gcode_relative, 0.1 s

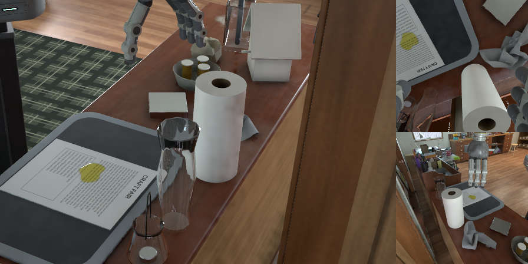R 489 377 287, 9 5 -99, -31 95 2, 142, tips 0 -84 176, 30 81 179, 0 81 179, -30 81 179. Camera 1683 -25 916, -76 32 -56, 35 93 5

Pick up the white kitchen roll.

G91 G1 X10.6 Y8.9 Z0.4 A0.4 B-1.5 C3.7 S139.1
M100 (thumb) 0.0 5.1 1.9
M100 (index) 0.0 -4.0 1.0
M100 (middle) 0.0 -4.0 1.0
M100 (ring) 0.0 -4.0 1.0
